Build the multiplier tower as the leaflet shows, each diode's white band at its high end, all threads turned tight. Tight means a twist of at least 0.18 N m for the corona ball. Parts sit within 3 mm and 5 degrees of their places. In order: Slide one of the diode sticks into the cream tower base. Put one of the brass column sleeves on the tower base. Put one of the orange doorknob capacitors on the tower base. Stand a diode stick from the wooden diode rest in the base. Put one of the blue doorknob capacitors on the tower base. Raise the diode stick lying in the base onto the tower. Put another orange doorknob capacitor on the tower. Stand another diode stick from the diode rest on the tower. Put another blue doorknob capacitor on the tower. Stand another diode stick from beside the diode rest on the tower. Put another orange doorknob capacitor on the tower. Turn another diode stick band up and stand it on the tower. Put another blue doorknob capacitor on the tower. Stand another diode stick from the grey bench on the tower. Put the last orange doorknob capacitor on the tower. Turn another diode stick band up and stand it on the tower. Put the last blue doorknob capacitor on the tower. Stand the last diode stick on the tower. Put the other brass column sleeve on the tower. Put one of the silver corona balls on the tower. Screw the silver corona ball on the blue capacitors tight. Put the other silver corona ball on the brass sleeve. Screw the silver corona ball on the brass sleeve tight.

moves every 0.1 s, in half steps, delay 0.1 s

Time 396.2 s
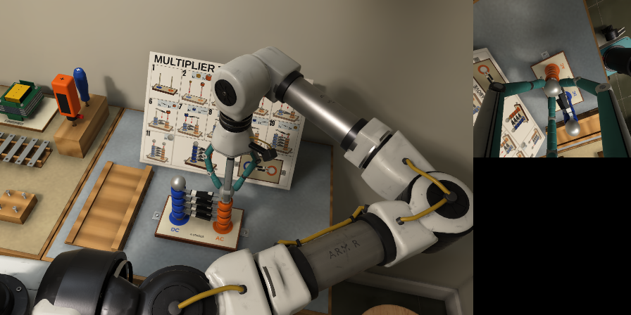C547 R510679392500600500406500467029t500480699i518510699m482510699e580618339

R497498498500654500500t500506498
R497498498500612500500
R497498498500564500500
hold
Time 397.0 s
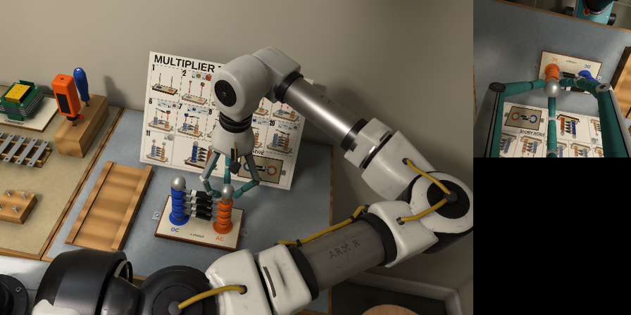C547 R510679392500600500412500547029t500480699i518511699m482510699e580618339

R497498498500508500500t500504499i494497498m506496498
R497498498500514500500t500501500i498499500m502499500e503494492
R497498498500518500500t500499500i500501500m499500500
R497498498500508500500t500499500i501501500m499500500
R497498498500464500500t500498500i501501500m498501500
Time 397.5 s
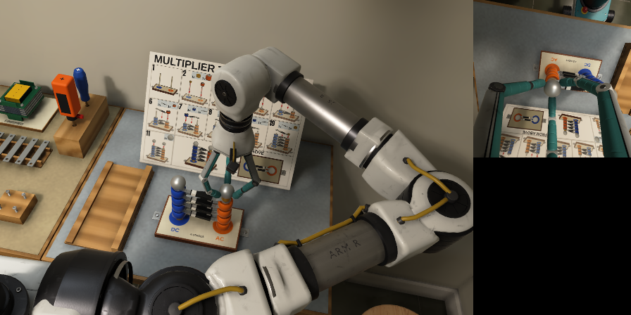C547 R510679392500600500415500553031t500479699i519511699m481511699e580617339

R497498498500414500500t500498500i502501500m498501500
R498498499500376500500t500497500i503501500m498501500
R498496499500358500500i502501500
R498498499500350500500t500498500m499501500e505506493
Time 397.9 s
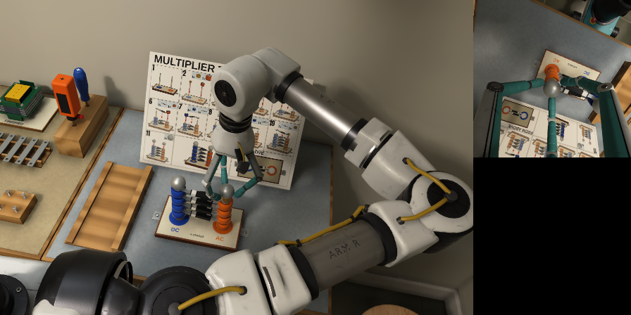C547 R510679392500600500402500521036t500476699i521512699m478512699e580617339

R497498498500348500500i501501500m499501500
R497496498500346500500t500499500
R497496498500346500500
R498498499502348501500t500499500e506510492
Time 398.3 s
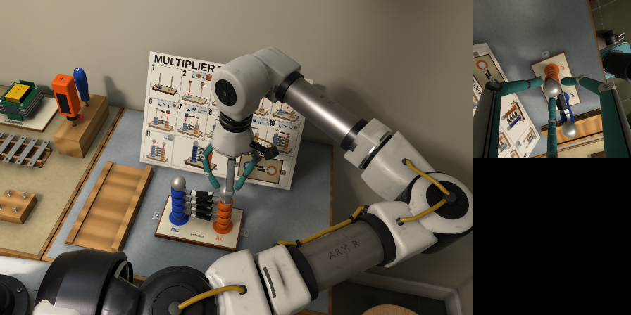C547 R510679392500600500419499442040t500474699i523513699m477513699e580618339

R498498499502348501500
R498498499502348501500
R497496498501346498500e505504493
R497498498501346498500
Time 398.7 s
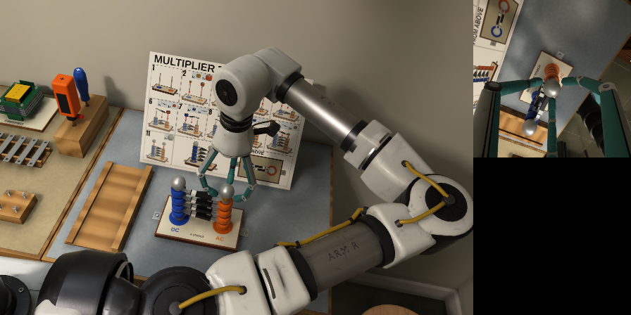C547 R510679392499600500489500401040t500473699i523513699m477513699e580620339

R497498498501346498500
R497500498500348500500
R498498499500348500500e506508492
R498498499500348500500
